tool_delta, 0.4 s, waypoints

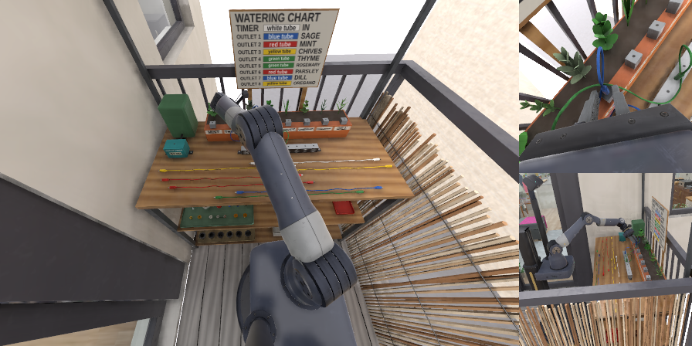R -55 551 739, 43 71 55, 80 -1 -61, 26. Base. Camera 697, 0 81 58, 100 0 0

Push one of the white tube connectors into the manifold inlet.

R504541472495500479500 B500500500
